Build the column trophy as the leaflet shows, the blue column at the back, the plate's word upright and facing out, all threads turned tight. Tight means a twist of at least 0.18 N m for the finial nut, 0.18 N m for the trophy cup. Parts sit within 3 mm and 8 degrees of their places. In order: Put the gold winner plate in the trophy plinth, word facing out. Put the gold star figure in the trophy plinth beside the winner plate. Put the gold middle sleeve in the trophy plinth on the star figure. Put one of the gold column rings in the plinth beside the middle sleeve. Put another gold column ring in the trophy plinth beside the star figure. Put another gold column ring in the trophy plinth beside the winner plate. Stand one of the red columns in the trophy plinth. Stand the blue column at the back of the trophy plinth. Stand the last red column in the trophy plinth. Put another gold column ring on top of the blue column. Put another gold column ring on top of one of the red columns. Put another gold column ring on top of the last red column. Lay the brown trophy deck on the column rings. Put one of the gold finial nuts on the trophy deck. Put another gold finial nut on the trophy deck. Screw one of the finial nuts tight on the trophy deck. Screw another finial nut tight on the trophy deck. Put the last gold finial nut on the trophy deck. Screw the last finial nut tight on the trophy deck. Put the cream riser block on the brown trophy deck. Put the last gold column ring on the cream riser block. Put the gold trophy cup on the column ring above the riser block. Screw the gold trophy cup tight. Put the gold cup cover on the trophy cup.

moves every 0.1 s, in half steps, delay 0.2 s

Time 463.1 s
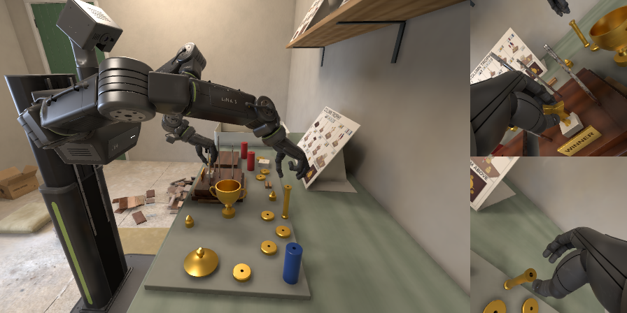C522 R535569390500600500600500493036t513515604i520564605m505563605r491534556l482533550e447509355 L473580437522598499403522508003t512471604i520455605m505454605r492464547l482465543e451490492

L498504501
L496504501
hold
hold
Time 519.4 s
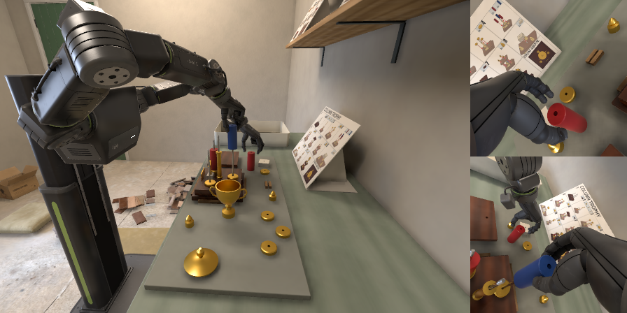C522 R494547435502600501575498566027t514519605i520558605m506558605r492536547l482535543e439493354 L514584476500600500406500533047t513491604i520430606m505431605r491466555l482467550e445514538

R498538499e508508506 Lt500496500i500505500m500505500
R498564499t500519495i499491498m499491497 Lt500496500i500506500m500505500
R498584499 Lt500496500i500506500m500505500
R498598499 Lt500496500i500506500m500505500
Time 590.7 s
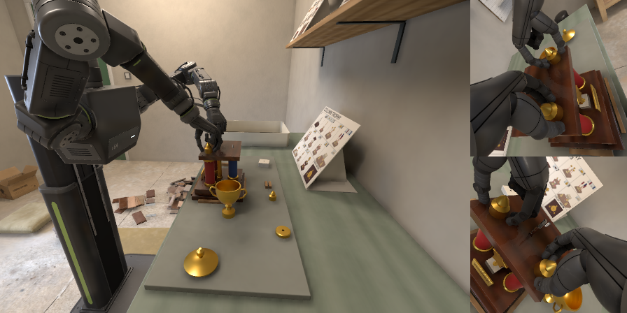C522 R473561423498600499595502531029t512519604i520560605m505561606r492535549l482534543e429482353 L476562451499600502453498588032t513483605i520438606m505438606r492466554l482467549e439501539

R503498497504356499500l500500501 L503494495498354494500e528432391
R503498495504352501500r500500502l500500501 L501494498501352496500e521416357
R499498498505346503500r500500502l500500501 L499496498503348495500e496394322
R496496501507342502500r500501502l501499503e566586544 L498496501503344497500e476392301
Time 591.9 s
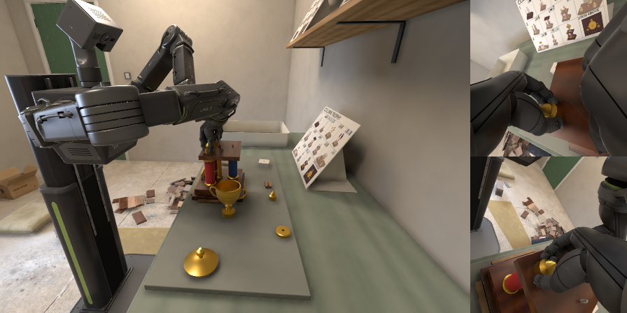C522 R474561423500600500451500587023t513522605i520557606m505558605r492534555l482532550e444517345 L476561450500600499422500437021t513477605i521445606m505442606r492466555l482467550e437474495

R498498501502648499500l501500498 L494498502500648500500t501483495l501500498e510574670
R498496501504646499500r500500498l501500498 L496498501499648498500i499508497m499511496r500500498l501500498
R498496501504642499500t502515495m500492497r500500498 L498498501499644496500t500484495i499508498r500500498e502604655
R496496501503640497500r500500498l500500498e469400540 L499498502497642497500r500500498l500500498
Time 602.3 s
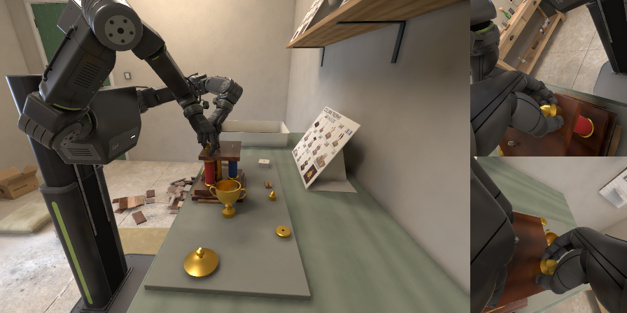C522 R474562423500600500568500427020t513525604i520556605m505557605r491535547l482535543e432475382 L476562451500600499560500580017t515475604i521447605m505444605r491464547l482465543e452516529

R497498497500498500500t500499500i500501500r500499500 L500498494500498500500t501501500m500499500
R497500497500496500500t500498500i500502500m500502500 L501498496500496500500t500501500i500498500m500498500
R498500499500466500500t500498500i500502500m500502500 L499498496501464502500t499501500i500498500m500497500
R498500499500420500500t500498500i500502500m500502500 L499498498501420502500t499503500i500496500m500496500e465480545
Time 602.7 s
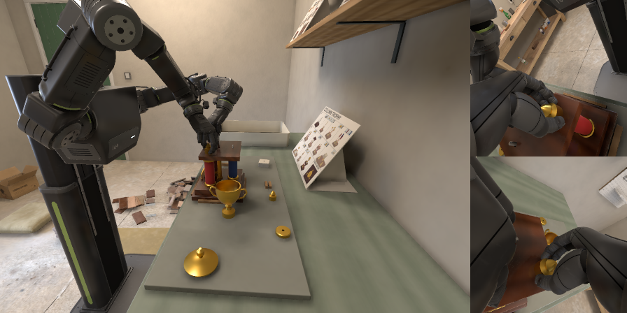C522 R473562423500600500568500427023t513523604i520557605m505558605r491535547l482535543e432475382 L476561451500600499560500580020t517477604i521445605m505443605r492465547l482465543e452516529

R498498499500380500500i500501500e496520383 L498498499500380500500m500498500
R496498499500358500500 L496498499500358500500i500497500r500500501l500500501
R495498497502352499500t500498500r500500501l500500501 L495496497498352501500t498502500
R497498497501354498500i500501500r500498502l500499503e481552358 L495496495496356499500i499499500r500501505l500501504e443400510
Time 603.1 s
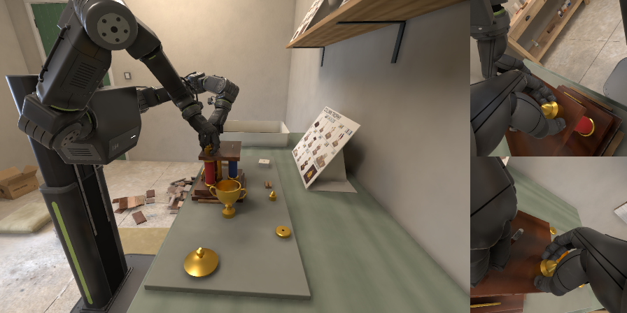C522 R474562423499600500587500451027t513521604i520560605m505560605r491535547l482535543e431475375 L476562451500600501533499594027t516480604i521441605m505439605r492465547l482465543e448513534

R497500497501358498500t500498500r500499505l500498505 L495496495496360499500t498501500i499499500r499501503l500501503e456402485
R497498497502360499500t500498500l500499503 L495496497496364499500t498501500e482434474
R498498499502362499500r500500503e493572407 L495496497496364499500r500500502l500500501
R502496499504366499500r500500502l500500501 L499494498497366497500l500500501
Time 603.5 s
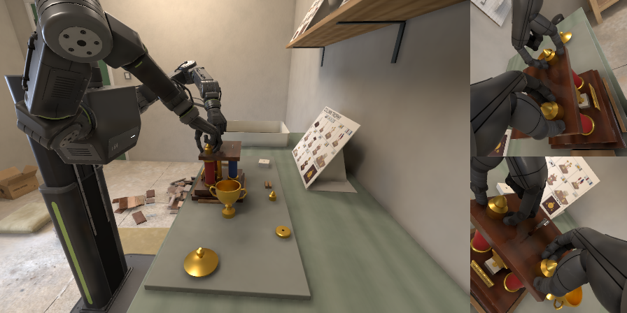C522 R473562423499600499597502526029t513519604i520560605m505561605r492533550l482534545e429482353 L476562451500600502457498590029t514482604i520440605m505439605r492466551l482466546e439500538

R504496501506368498500r500500502 L501494498499366496500l500500501
R504498499506364498500l501500501 L503496497499362496500r500500502l500500501e529440388
R501498498506356500500r500500502l501500501 L501496496501354496500r500500503l501501502e517416350
R498498499506348500500l500500501 L499496498503348497500e493398317
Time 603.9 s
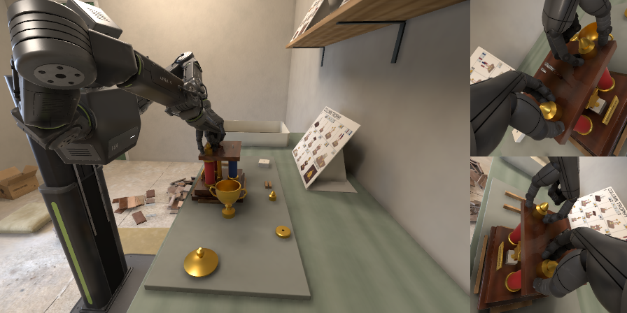C522 R473562423499600497548503587031t512518604i520560605m505561605r492533554l481533548e432500338 L475562451498600500405498533030t513482604i520439605m505439605r492466553l481466548e441490527

R496496501507344502500m500499500l500499502 L498496501503346497500t500499500i500501500m500501500e472400302
R494496502507374502500t500506500i500494500m500494500 L499496502503376497500t500493500i500506500m500506500l500500501e470430340
R495496504505420503500t500508500i500492500m500495500 L499494502503420495500t500494500
Rt500505499i499498500m500498499r500501500 Lt500494499i500502499m500503499r500500499l500499500
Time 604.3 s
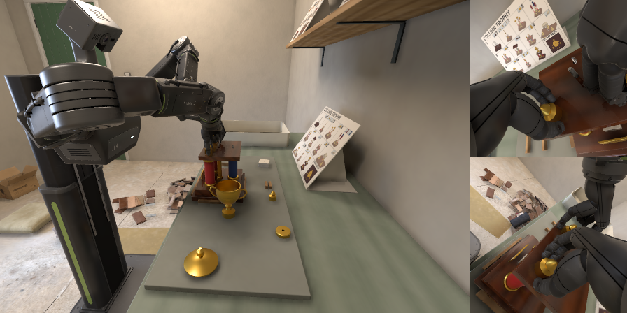C522 R474562422501600498473502596030t512518604i520560605m505560605r492533555l482533549e441514342 L476562450498600499410498456029t513482604i520440605m505440605r492466555l482467550e439476500

R497498505501488502500t501508498i499498499m500496498r500500498l501501498 L497496503501488498500t501490497i499503499m500504498r500500497l500500498
R497498503500530500500t501515495i499496498m500494497 L496498501502530499500t502484495i499505498m499507497l501500498
R499498502500578500500r500500497e464474460 L498498501500578500500l501500498
R499498502499620498500t501516495i499494498m499493498l500500498 L497498503500620500500t501484495i499507498m500509497r500500498l501500498e500524618
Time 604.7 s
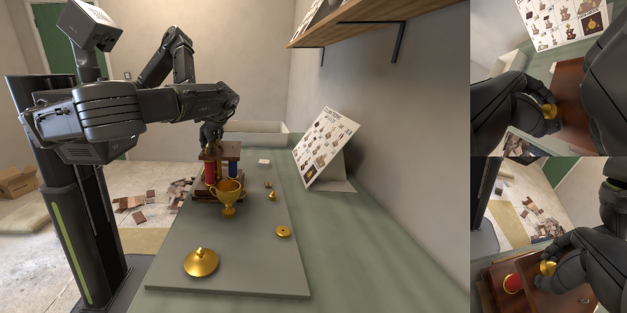C522 R474562422500600500450500587022t513522604i520556605m505557605r492534555l482533549e443516345 L476561450500600499423499436021t513477604i520444605m506443605r492466554l482467549e438474494

R497498503500642500500t502515496r500500498 L497498503500642500500r500500498l500500498e503546653
R497496503502646499500i499493499r500500498l500500498 L497498503499648498500t499485495r500500498l500500498e508578670
R499496502504640499500m500492498r500500498l500500498 L497498503499644498500r500500498l500500498e506594662
R497496503504634499500e453376540 L499498504497638497500e501602647
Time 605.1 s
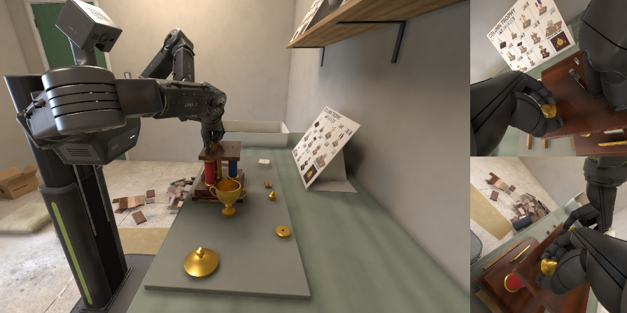C522 R473562422500600498498502600019t513525603i520556604m505556604r492533552l482533547e437509338 L476562450499600500402499480018t515475604i519446604m505444605r492466552l483467547e437476508

R496498501504630499500m500493498r500500498l500501498e479418543 L499498504498634499500i500506499r499500498l500499498
R496498501504630499500e503452549 L501498504497632497500e498590592
R498498501503634497500 L502498501497632497500
R501496502503636495500r500501499l500501499 L502498501495632497500t497486495r500499499l500499499
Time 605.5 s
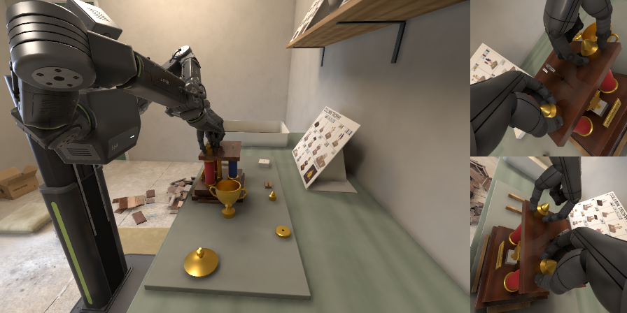C522 R473562422499600498565502576019t513524604i520555605m505556605r492533550l482534545e429492342 L475562450498600501415498552018t515475604i520445604m505444605r492466549l482467545e438490530

R501496502501642496500e530450614 L502498501496638499500
R501498502499648496500e523442643 L502498499496646499500
R500498500498652499500e511436667 L502498499494654502500
R498498501498656499500t501513496r500501499e501444674 L501498498494658502500m499507498r500499499
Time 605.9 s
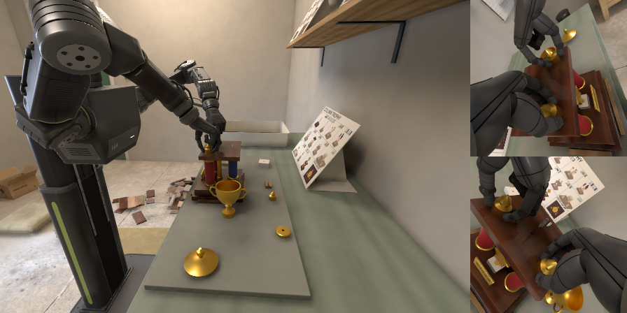C522 R473562423499600500599501515019t513525604i520556605m505556605r492534548l482535543e432486352 L475562450500600502468498595018t515475604i520446605m506444605r492465548l482465543e440504539

R498498499498628499500t500506498i499497499m500496499e491458648 L501496498494630502500t498493498i499503499m500504499
R498498499498584499500t500501500i500501500m500501500r500499500 L501498496494584502500t500501500i500501500m500501500r500501500
Rt500499500m500501500r500499501 Lt500502500i500499500m501499500r500501501
Ri500502500m500502500 Lt499502500i500499500m500499500
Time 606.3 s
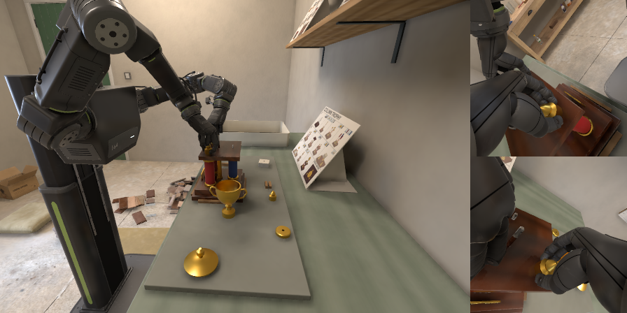C522 R474562423499600501581501441020t512524604i520555605m505556605r492535547l482535543e433476376 L476562451501600501544499590018t515475604i520445605m505443605r492465547l482465543e449515532

R496498499500478500500t501499500i500503500m500502500 L497498497500478500500t499502500i500498500m500498500
R496498499500434500500t501498500i500504500m500504500 L498498499500432500500t499503500i500497500m500497500
R498498499500396500500t501497500i500503500m500503500e499516401 L498498499500392500500e451468557
R496498499500374500500t500498500 L496498499501370502500r500500501l500500501
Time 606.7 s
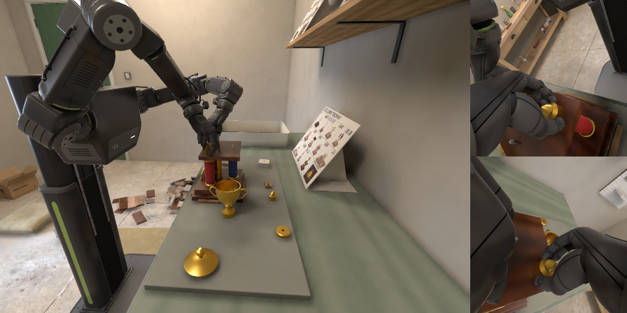C522 R474562423500600500570500429024t512522604i520558605m505558605r492534548l482535543e432475382 L476562451500600499558500582023t515479604i521443605m506442605r492466548l482465543e451516530

R495498497500368500500t500498500r500500503l500500502 L495496497498362501500t499502500i499499500r500500503l501502502
R495500497502366499500r500499503l500498504 L495496495496360501500t498502500i499499500r500501503l500502504e443412520
R497500497501366498500t500498500r500499503l500499502 L495496495496362499500i499499500r500501505l500501503
R498500499501366498500r500501503l501499504 L495496497496362499500i500499500r500500504e471414477
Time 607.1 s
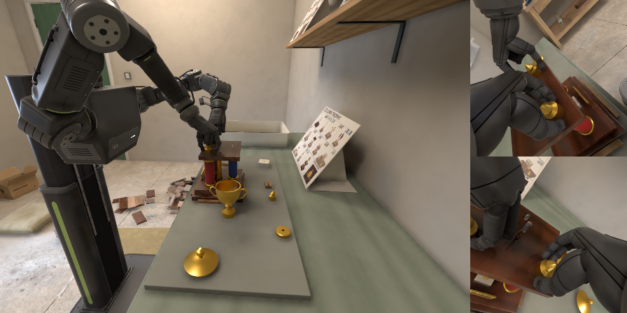C522 R474562423499600500598501479030t513519604i520561605m505561605r492534549l482535544e431478366 L476562451500600502500498600028t515481604i521441605m506440605r492466549l482466544e444510538

R498498499501366498500r500501503l501499503e491574393 L495496497498362499500l500500501
R499498498502366499500r500501503e506600401 L498496499498360499500m500499500l500500501
R502498499504364499500l500500501 L501496498499356496500r500500501l500500501
R503498497504362499500r500500501l500500501 L503496497499354496500l500500501e529438386
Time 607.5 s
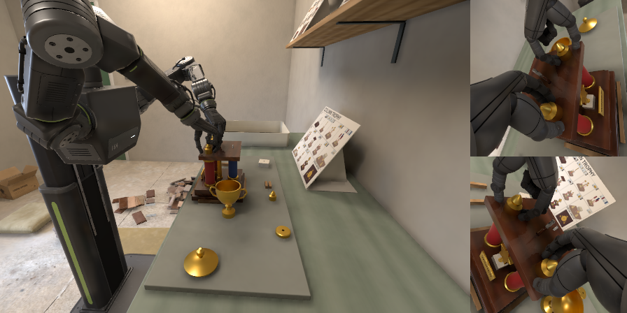C522 R473562423499600498588502548031t513518604i520561605m505561605r492534553l482533548e429485348 L475562451498600501433498575030t513482604i520439605m506440605r492466554l482467547e438497536

R503498497506360498500 L501496498501354496500l500500501e524430361
R499498498506360500500m501500500 L499496498501354496500l501500502e499410332
R496496501507378502500t500504500i500495500m501495500 L498496501503374497500t500496500i500504500m500505500e481410335
R495496504505416503500t500510500i500490500m500490500 L498496501503414497500t500490500i500510500m500511500
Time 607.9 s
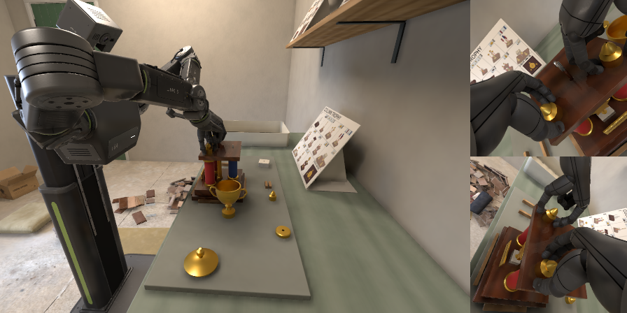C522 R474562422500600497534503594031t513518604i520561605m505561605r492534555l482533550e433503337 L476562450498600499400498508031t513482604i520439605m506439605r492466555l482467548e441487522

Rt500503500i500499500m500498500 L497496503503454497500t500498500i500501500m500501500
R497498503502484501500t501508498i499498499m500497498r500500498l500500499 Lt500495499i499501499m499502498r500500499l500500499
R497500503500514500500t501514496i499495498m500495497l500500498 L497498503502514499500t501489497i499502499m499505497r500500497l500500498
R498500501500558500500t501516495i499494498m500494497r500500497 L499498502502558499500t500494498i499502499m500503498e491506550
